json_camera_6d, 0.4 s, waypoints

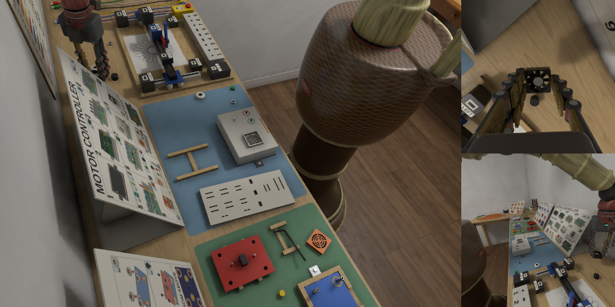R -399 -243 942, -11 58 80, -98 -21 2, 38. Base. Camera 755, 10 -58 -81
{"arm": {"position": [-0.399, -0.243, 0.942], "rotation": [-0.176, 0.785, -0.594, -0.978, -0.207, 0.017], "gripper": 0.038}, "base": [0.000, 0.000, 0.000]}

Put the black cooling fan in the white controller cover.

{"arm": {"position": [-0.307, -0.255, 0.925], "rotation": [-0.024, 0.808, -0.589, -0.994, -0.082, -0.073], "gripper": 0.030}, "base": [0.000, -0.001, 0.000]}
